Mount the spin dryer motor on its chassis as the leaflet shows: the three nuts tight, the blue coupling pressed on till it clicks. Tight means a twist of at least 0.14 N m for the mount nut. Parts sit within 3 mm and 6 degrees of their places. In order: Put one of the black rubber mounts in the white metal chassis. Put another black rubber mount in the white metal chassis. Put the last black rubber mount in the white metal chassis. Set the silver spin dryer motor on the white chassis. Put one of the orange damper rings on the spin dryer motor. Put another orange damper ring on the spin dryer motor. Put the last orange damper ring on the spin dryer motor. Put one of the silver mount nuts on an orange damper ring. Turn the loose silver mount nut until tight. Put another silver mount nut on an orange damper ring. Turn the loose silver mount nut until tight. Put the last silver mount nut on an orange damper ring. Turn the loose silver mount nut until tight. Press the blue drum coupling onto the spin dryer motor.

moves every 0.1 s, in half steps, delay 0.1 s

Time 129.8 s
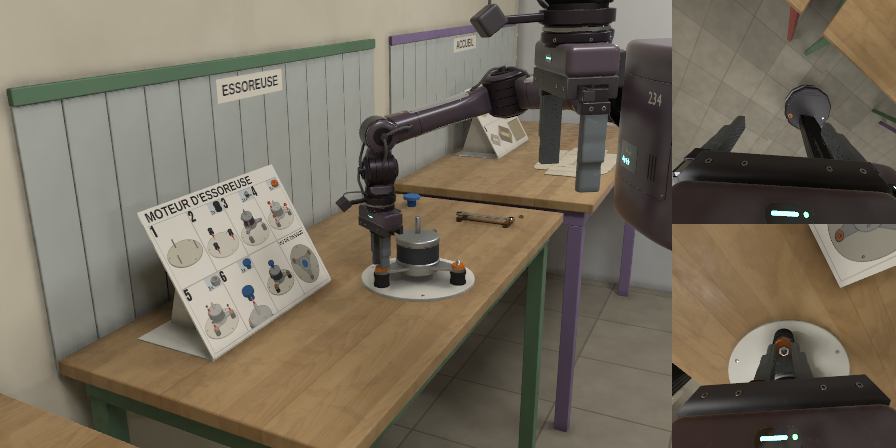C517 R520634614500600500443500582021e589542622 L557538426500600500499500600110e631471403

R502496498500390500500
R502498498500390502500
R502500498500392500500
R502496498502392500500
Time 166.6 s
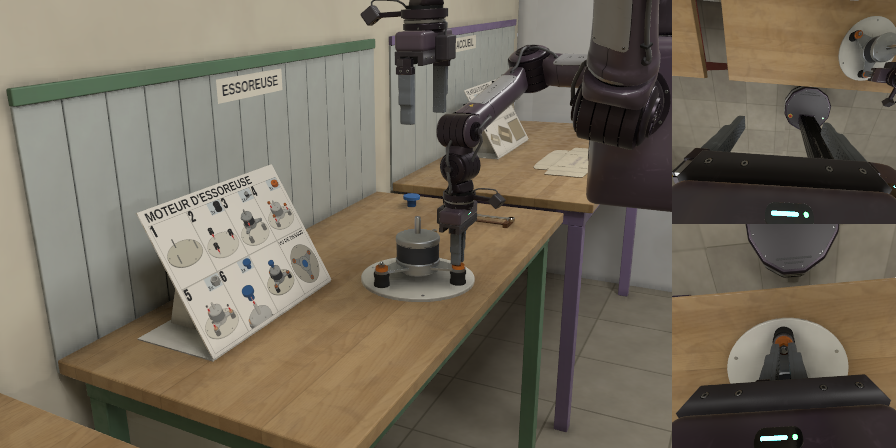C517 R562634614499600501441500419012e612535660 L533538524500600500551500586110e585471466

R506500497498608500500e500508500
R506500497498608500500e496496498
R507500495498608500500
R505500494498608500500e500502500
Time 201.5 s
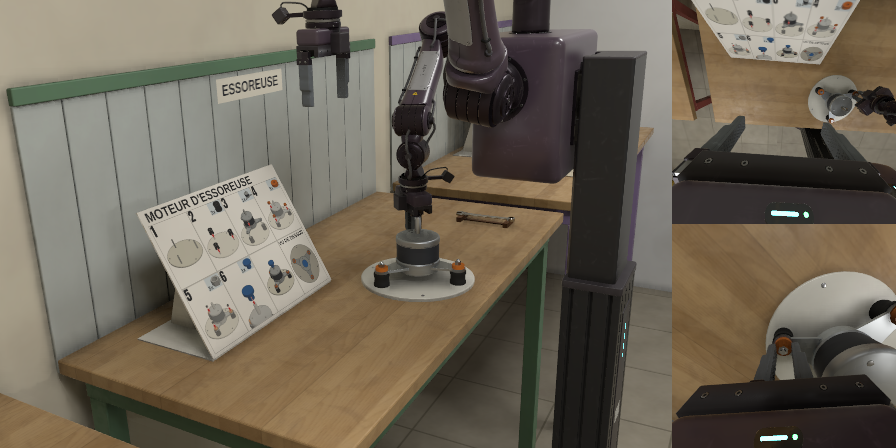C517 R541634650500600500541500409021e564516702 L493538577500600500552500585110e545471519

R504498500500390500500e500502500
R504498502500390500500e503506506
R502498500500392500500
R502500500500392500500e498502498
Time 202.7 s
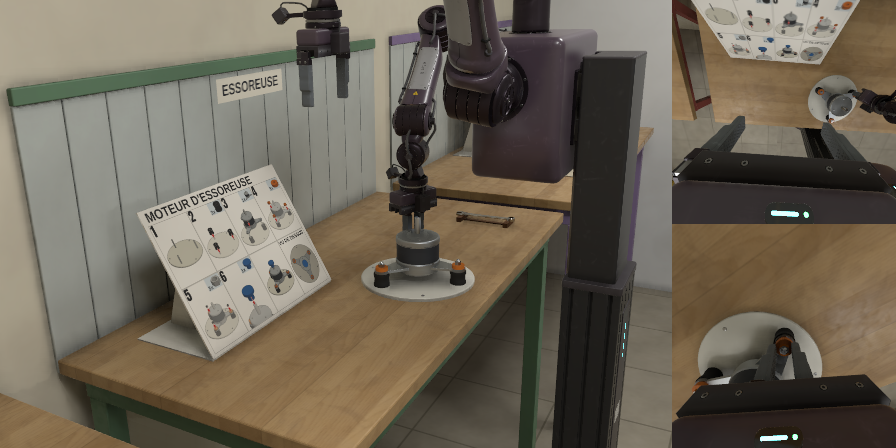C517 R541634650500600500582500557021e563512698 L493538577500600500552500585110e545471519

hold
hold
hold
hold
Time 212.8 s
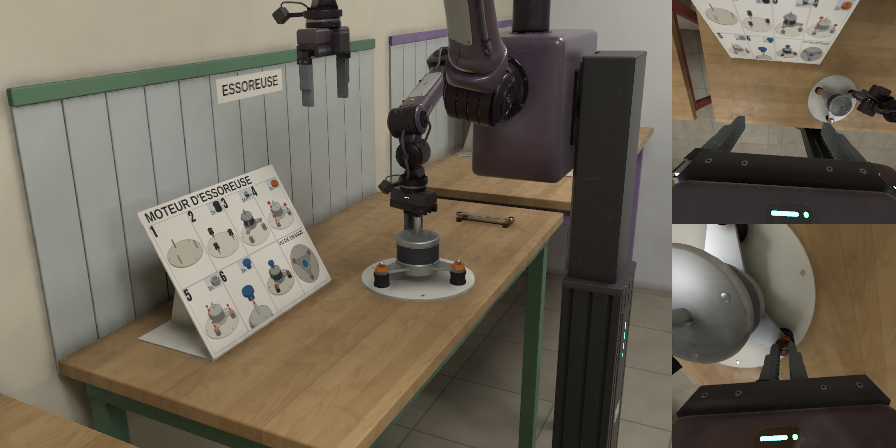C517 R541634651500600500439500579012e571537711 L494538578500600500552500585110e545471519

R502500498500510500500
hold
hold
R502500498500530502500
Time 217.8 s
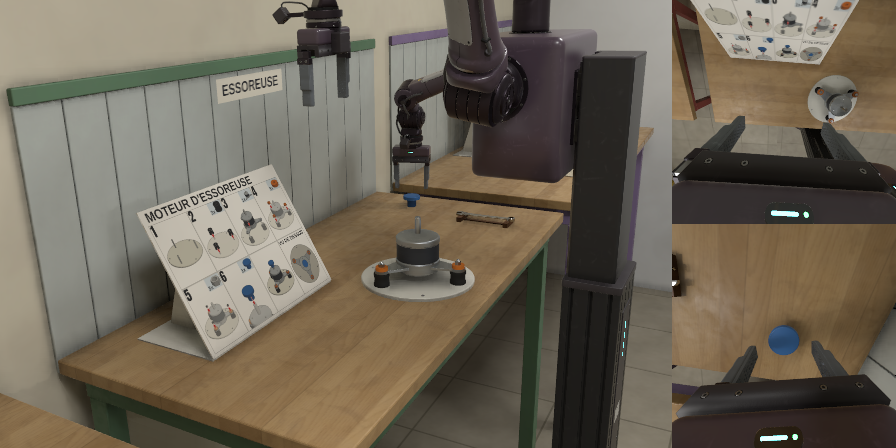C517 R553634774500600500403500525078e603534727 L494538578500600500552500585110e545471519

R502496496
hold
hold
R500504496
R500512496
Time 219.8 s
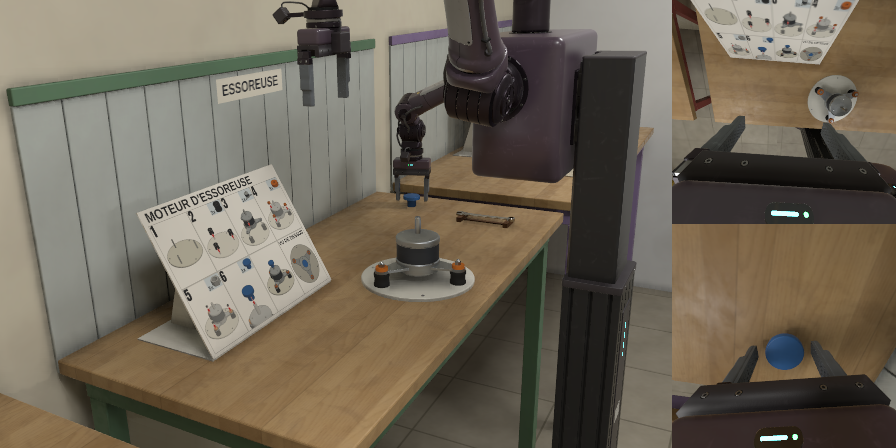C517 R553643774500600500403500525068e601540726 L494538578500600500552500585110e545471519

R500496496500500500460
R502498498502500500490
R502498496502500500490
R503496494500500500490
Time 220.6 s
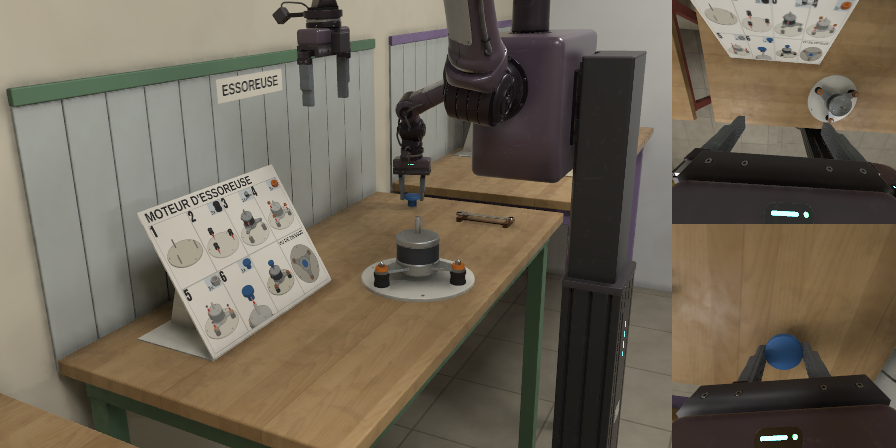C517 R553642770500600500403500525049e604538727 L494538578500600500552500585110e545471519

R495456417
R494452407
R494452403
R494452403e522476500
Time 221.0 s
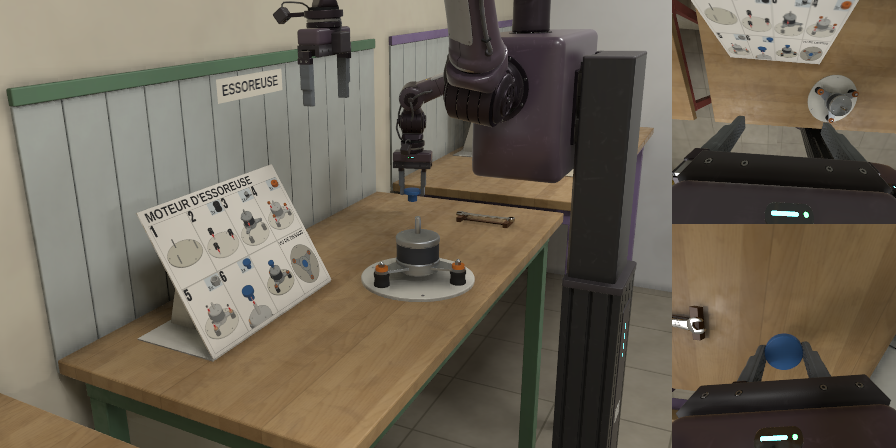C517 R551632752500600501403499525049e614533729 L494538578500600500552500585110e545471519

R492452403
R494452403
R494452403
R494452403e492480499
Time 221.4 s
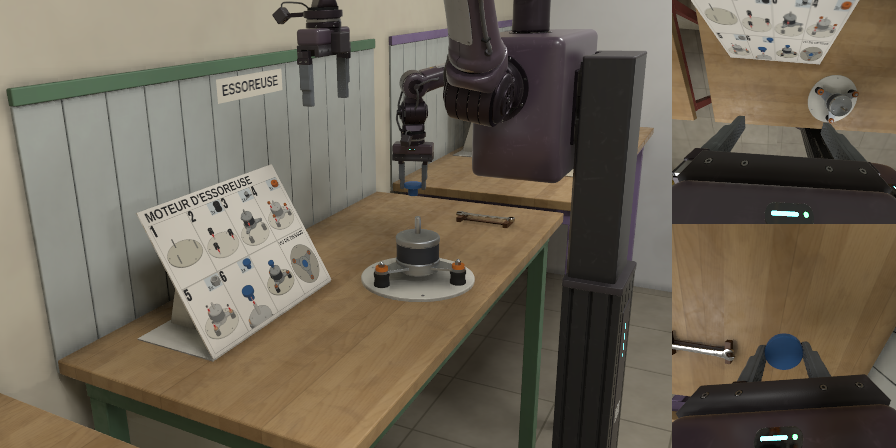C517 R550622731500600501403500525049e620529728 L494538578500600500552500585110e545471519

R494452403e480466496
R492452403e471454493
R492456401e463452490
R495460399e457454487
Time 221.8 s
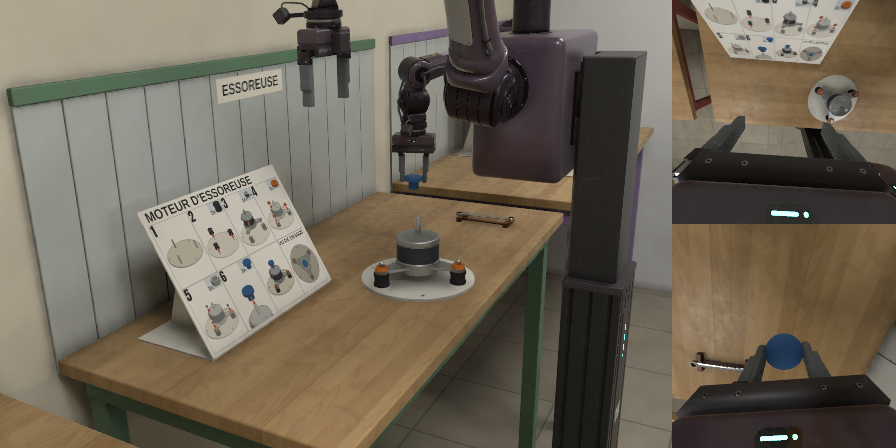C517 R548611710500600501403499525049e617522728 L494538578500600500552500585110e545471519

R495468399e453466487
R493474397498500500500e446462482
R493480395e438462477
R495484395e432472475
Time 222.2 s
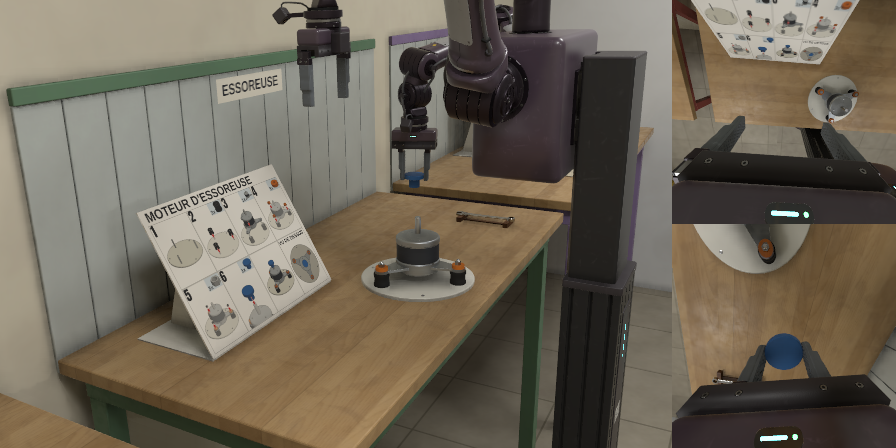C517 R546605687500600501403500525049e607513725 L494538578500600500552500585110e545471519

R493486395e427482472
R493486395e423486466
R495486393e422486458
R493486395e421486449
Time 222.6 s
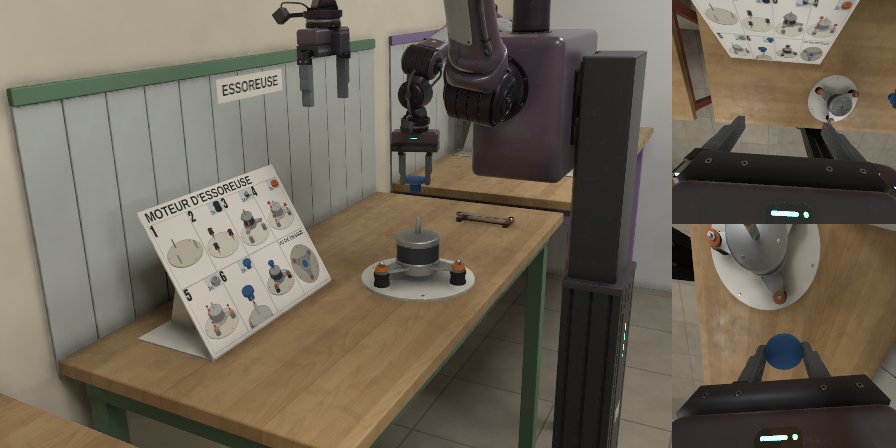C517 R544602664500600501403500525049e591508718 L494538578500600500552500585110e545471519

R493486395
R495486397
R497488399
R496492407e443482430
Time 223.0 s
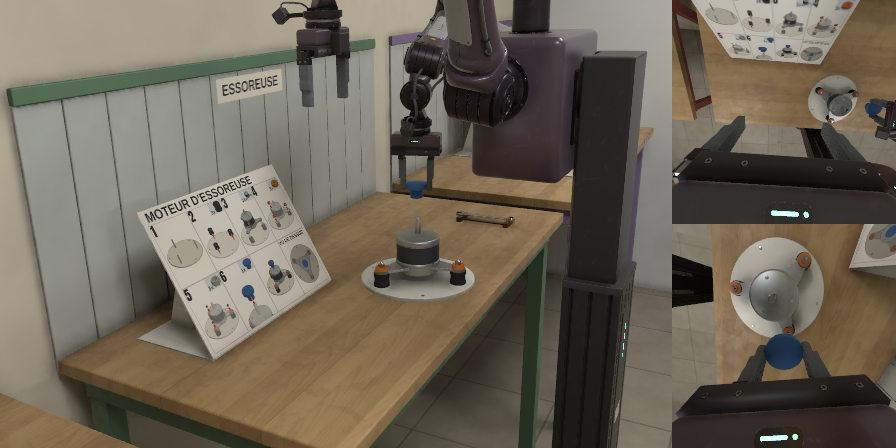C517 R542599641500600501403500525049e573505705 L493538577500600500552500585110e545471519

R496498427e461474434
R499502450e475484453
R501506474e486498476
R501508492
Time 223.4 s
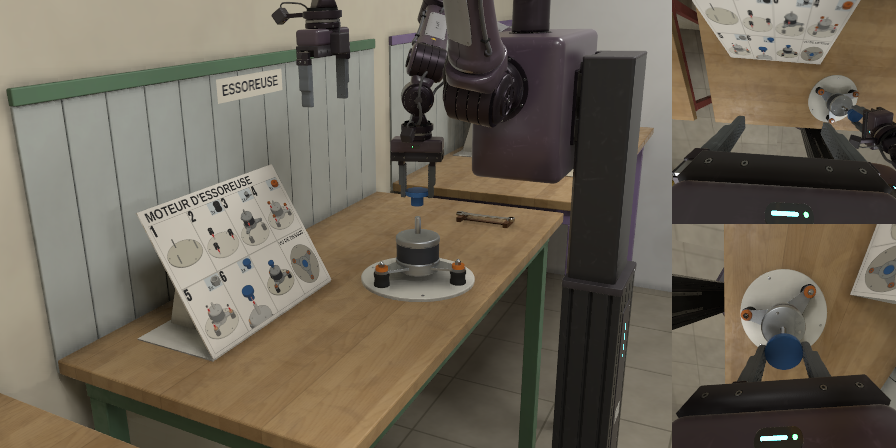C517 R541599626500600500403500525049e563501691 L493538577500600500552500585110e545471519

hold
hold
hold
hold
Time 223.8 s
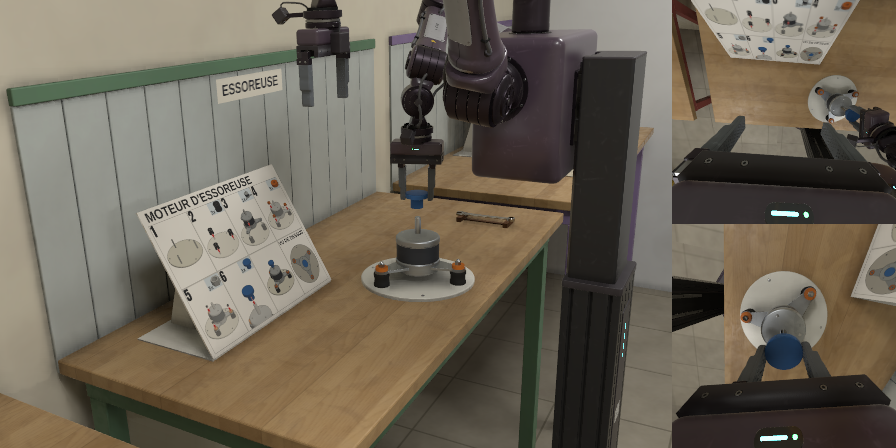C517 R541600626500600500403500525049e562502690 L493538578500600500552500585110e545471520

hold
hold
R506500505
hold
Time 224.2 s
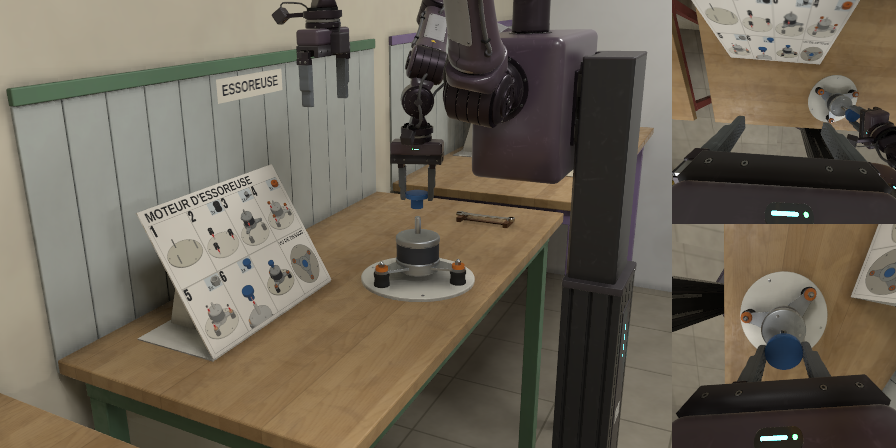C517 R541600626500600500403500525049e562502690 L493538577500600500552500585110e545471520

hold
hold
hold
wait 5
R504502502
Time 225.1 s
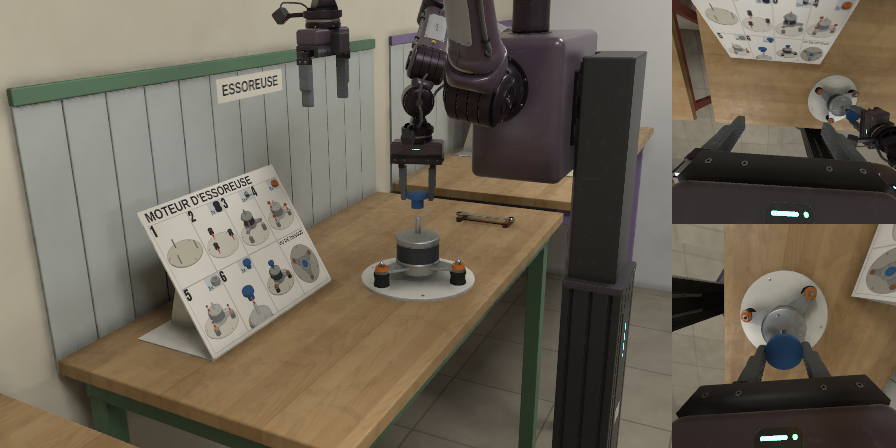C517 R541600626500600500403500525049e562502691 L493538577500600500552500585110e545471520

R504506502
R504512502
R504518500
R504520500
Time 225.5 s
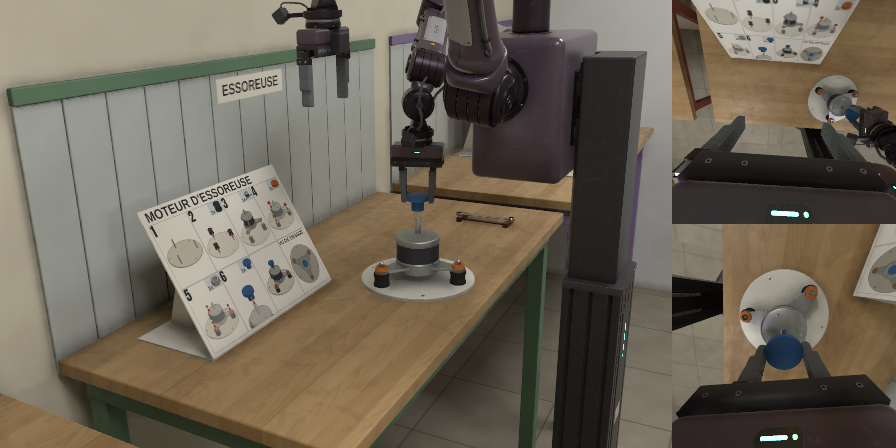C517 R541602626500600500403500525049e562503691 L493538577500600500552500585110e545471520

R504520500
R502518502
R502514502
R502512500
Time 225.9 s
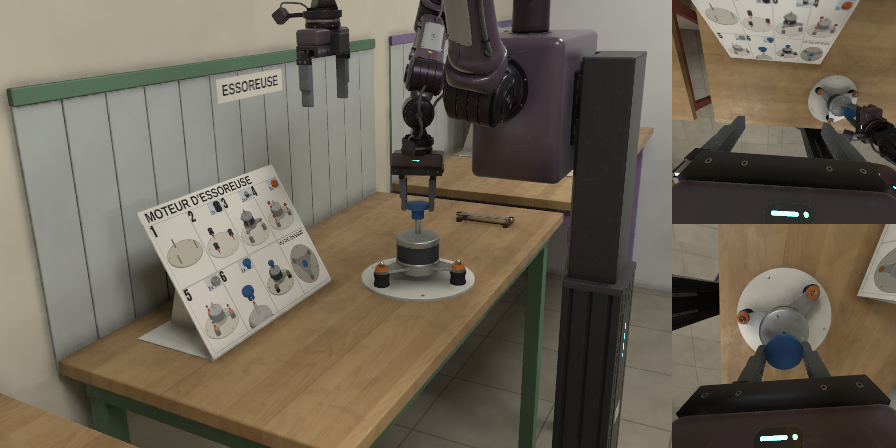C517 R541607626500600500403500525049e560505690 L493538577500600500552500585110e545471520

R502514500
R504516500
R504516500
R502516500
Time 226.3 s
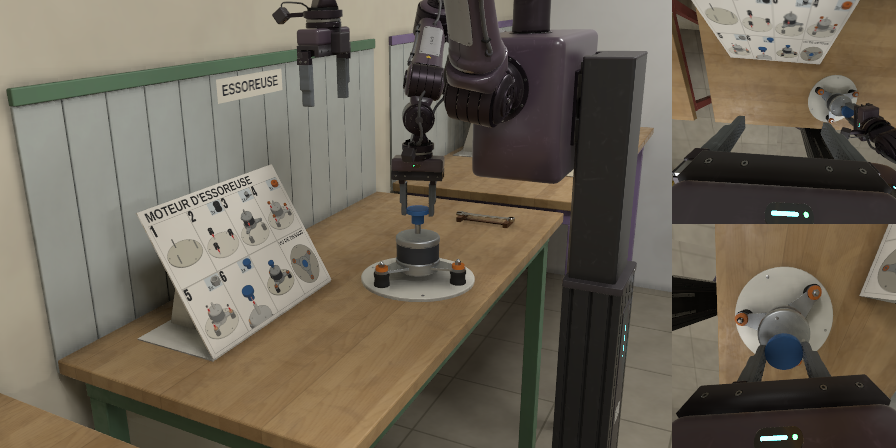C517 R541610626500600500403500525049e559507690 L494538577500600500552500585110e545471520

R502518500
R502516500
R502512500
hold
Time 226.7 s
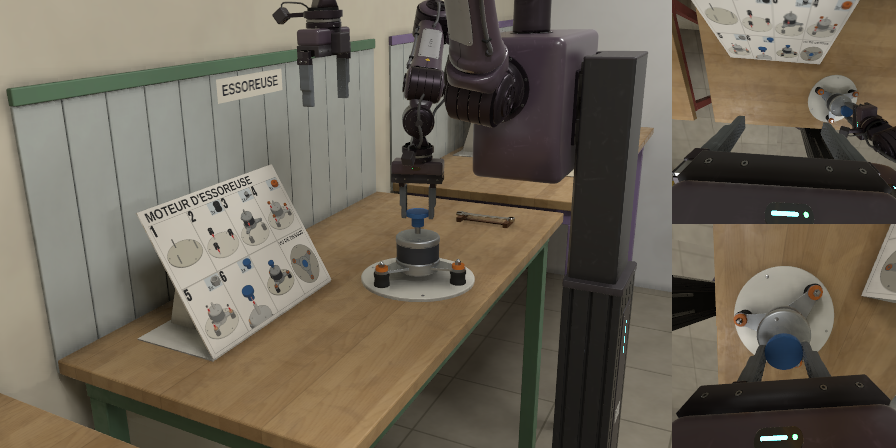C517 R541611626500600500403500525049e559508690 L494538577500600500552500585110e545471520

hold
R504506500
R504502500
R504496500
R502492500
hold
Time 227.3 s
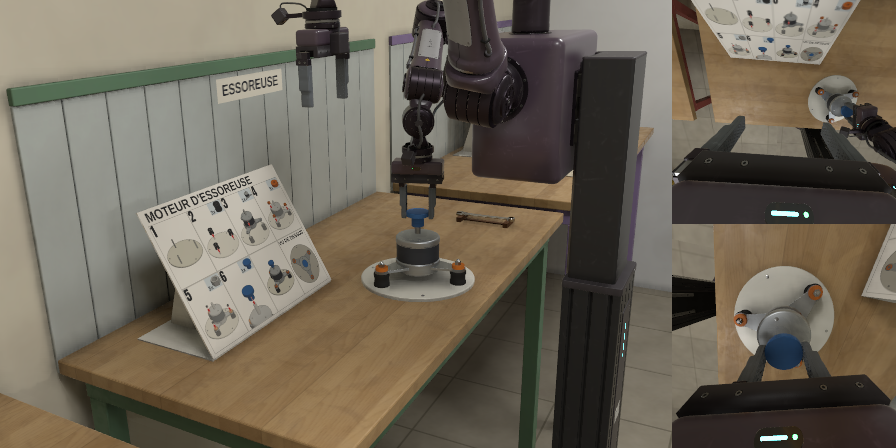C517 R541611626500600500403500525049e559508690 L493538577500600500552500585110e545471520

hold
R504498500
hold
hold
hold
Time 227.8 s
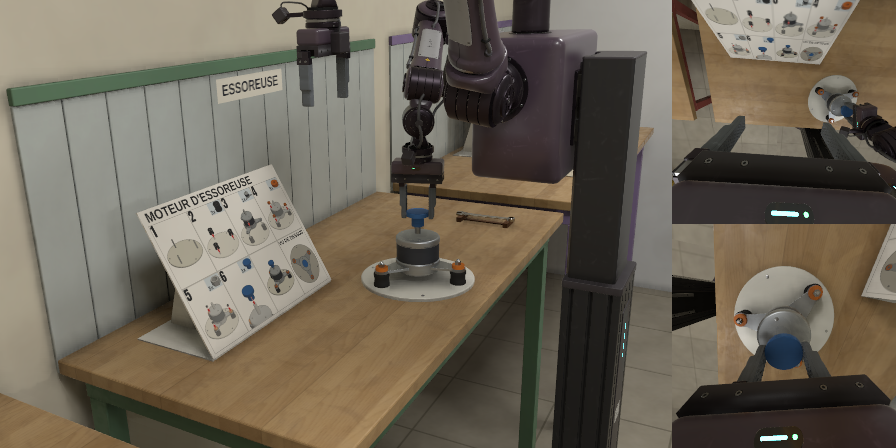C517 R541611626500600500403500525049e559508690 L493538577500600500552500585110e545471520

hold
hold
hold
hold
R502498500500500500519
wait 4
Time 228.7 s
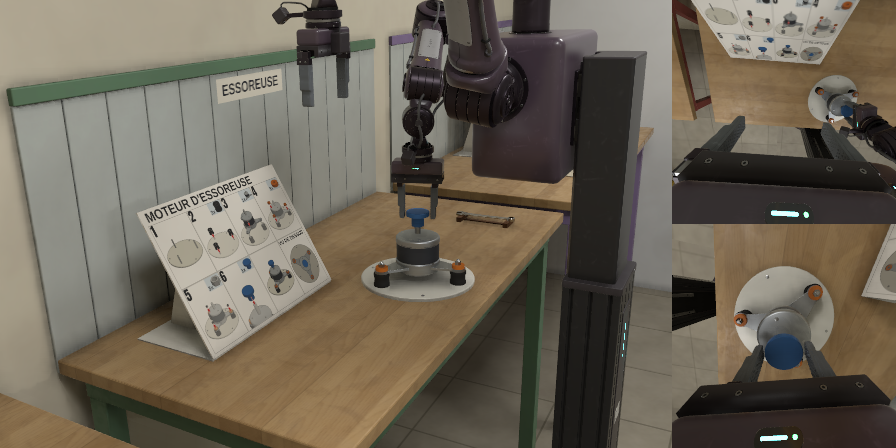C517 R541611626500600500403500525065e559508690 L494538577500600500552500585110e545471520

hold
R504498502
R504488502
R506478503
R509470507
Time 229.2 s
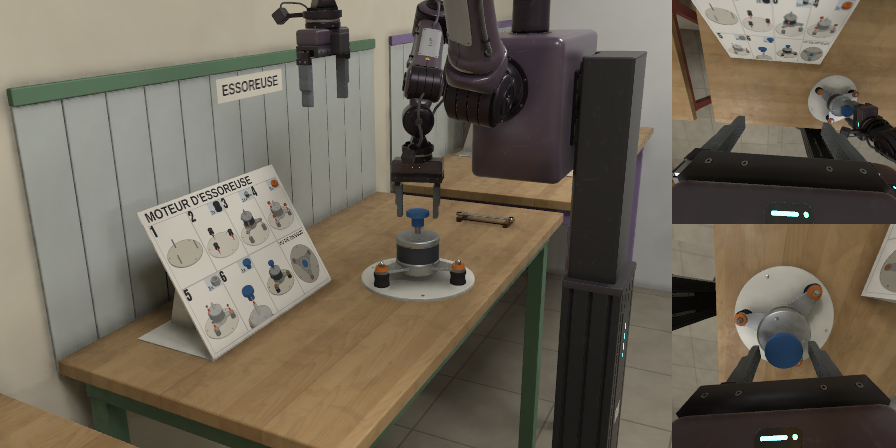C517 R541610626500600500403500525068e559508690 L493538577500600500552500585110e545471520

R516464520
R528460539
R541462555
R548468563
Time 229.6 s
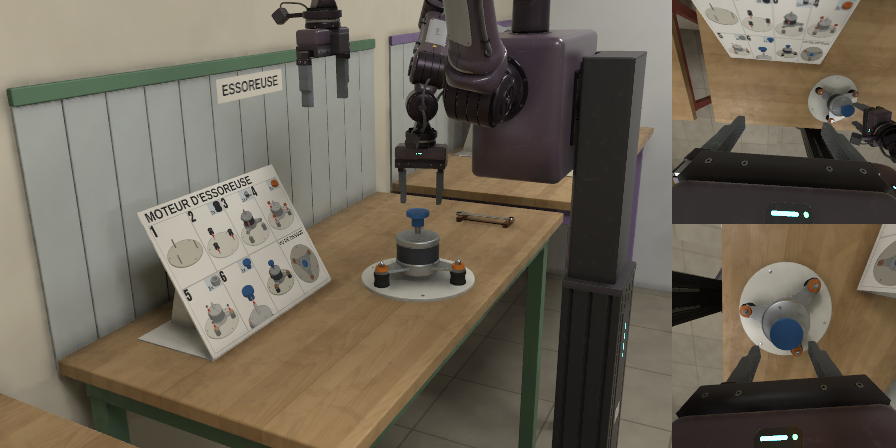C517 R545602631500600500403500525068e565504696 L493538577500600500552500585110e545471520

R546476561e567486553
R533484546e552488538
R521490526
R511494511
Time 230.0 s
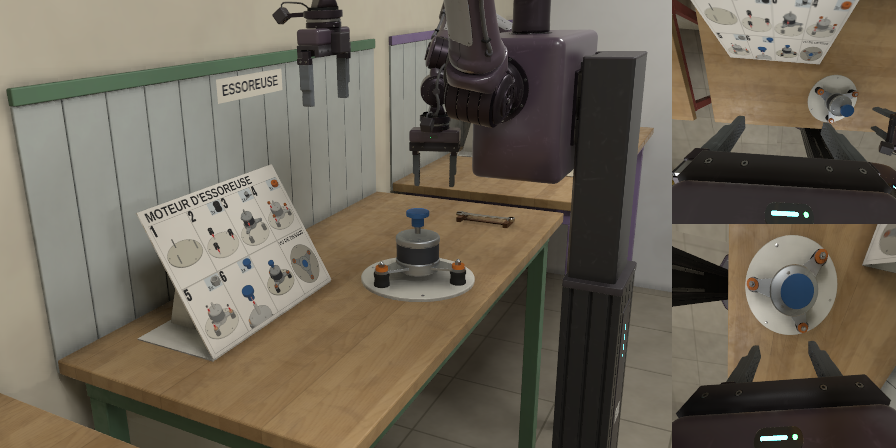C517 R553597643500600500403500525068e579500707 L494538578500600500552500585110e545471520

hold
hold
hold
hold
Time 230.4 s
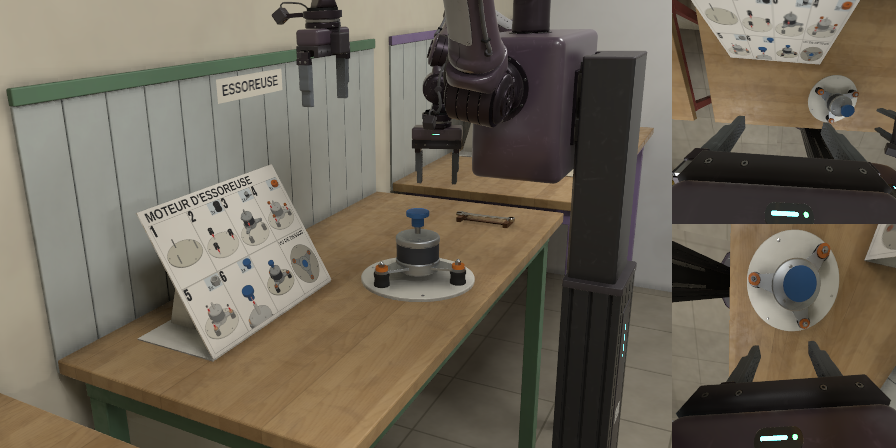C517 R554596645500600500403500525068e581500709 L493538577500600500552500585110e545471520

hold
hold
hold
hold
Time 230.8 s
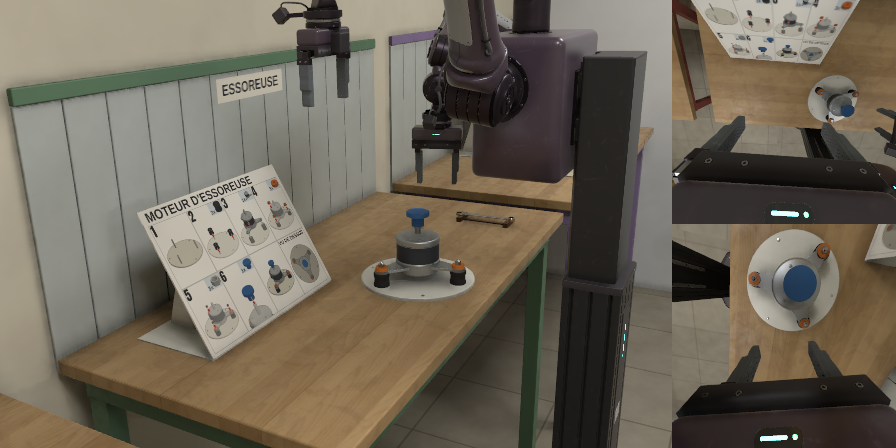C517 R555596645500600500403500525068e581500709 L494538578500600500552500585110e545471519

hold
hold
hold
hold
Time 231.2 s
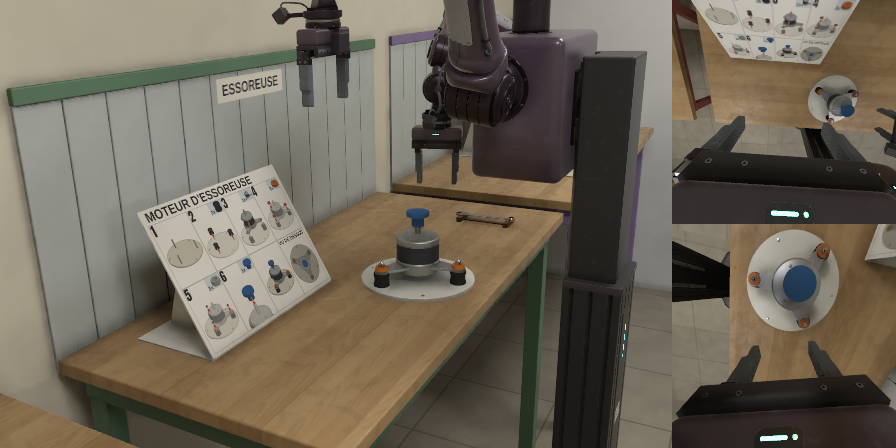C517 R554596645500600500403500525068e581500708 L493538577500600500552500585110e545471519

done
